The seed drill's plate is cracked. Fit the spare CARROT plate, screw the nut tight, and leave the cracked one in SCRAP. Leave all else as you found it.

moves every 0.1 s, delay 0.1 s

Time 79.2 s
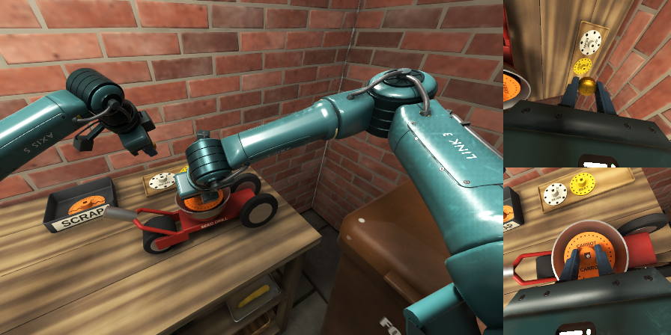C534 R468586347472578556589499545028e555523329 L432567369494581558448448568030e400544275

R500505500
R500505500
R500505500
R500505500
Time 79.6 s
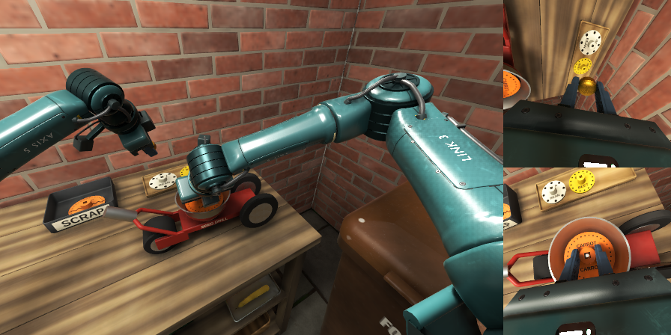C534 R468589347472578556589500545028e555525329 L432567369494581558448448568030e400544275

R500505500500500499500
R500504500
hold
hold
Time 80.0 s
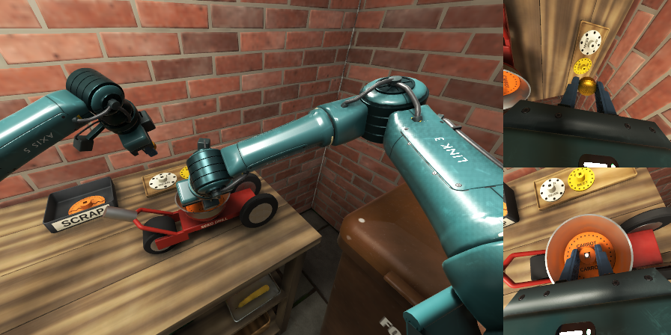C534 R468591347473579556589499545028e554526329 L432567369494581558448448568030e400544275

R500501500500500500510
R500501500500500500508
hold
R500500500
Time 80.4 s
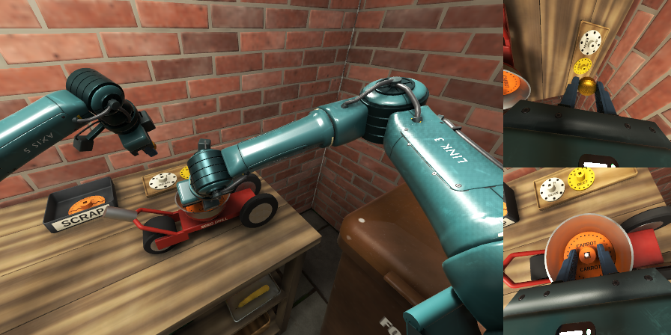C534 R468591347473579555589499545036e554526329 L432567369494581558448448568030e400544275

R501494499500500500511 L504501497498500500500
R502483496e503487497 L513504492494500499500
R508471497 L523508486489500499500
R517463500501500500500 L532511481485499499500
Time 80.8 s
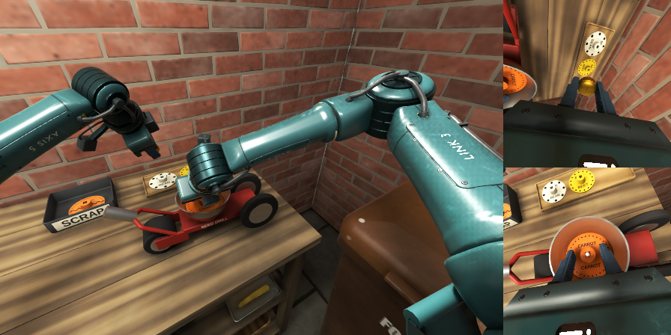C534 R469586346473579555589499545048e555524329 L436568367495585553447453571030e401544276

R529466506 L537513478483499499500
R540477513501499501500 L539514476482500498500
R546487519502499501500e552501487 L539514476482500498500
R547491520502500501500e551505484 L539513476482499498500
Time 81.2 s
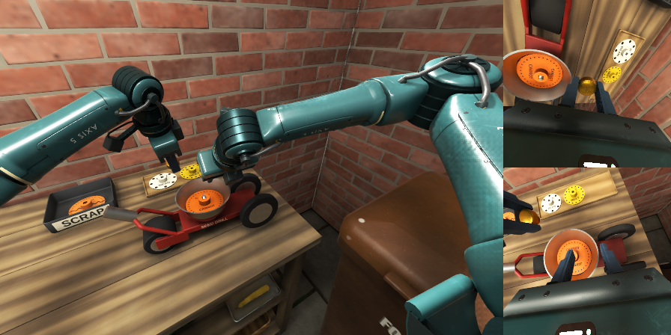C534 R483574351471577557589499546047e570518326 L452574357497596529446474580030e411543282

R547492520502500501500e549507481 L536512477483499499500
R547492520501500501500e547509478 L531511480485500499500
R547492521501500501500e545513476 L524509485489500499500
R547492520501500501500e541514474 L515505491493499499500
